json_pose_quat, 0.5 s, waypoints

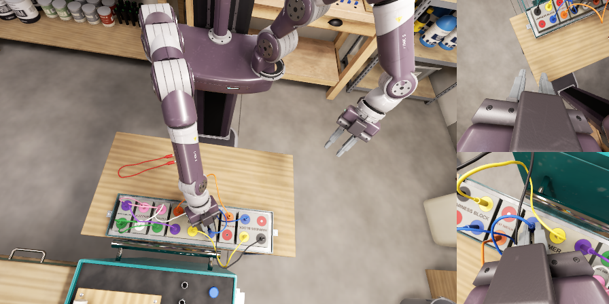R 621 40 64, 43 26 -86, 53 -85 1, 11. L 382 386 296, 38 -25 -89, -56 -83 -1, 30. Base. Camera 706 28 873, -42 6 -90, -8 99 11
{"right": {"position": [0.621, 0.040, 0.064], "rotation": [0.068, -0.927, -0.270, -0.252], "gripper": 0.011}, "left": {"position": [0.382, 0.386, 0.296], "rotation": [0.064, 0.930, -0.284, 0.222], "gripper": 0.030}, "base": [0.000, 0.000, 0.000]}

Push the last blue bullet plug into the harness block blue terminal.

{"right": {"position": [0.619, 0.040, 0.044], "rotation": [0.068, -0.928, -0.270, -0.247], "gripper": 0.002}, "left": {"rotation": [0.065, 0.931, -0.284, 0.221]}}
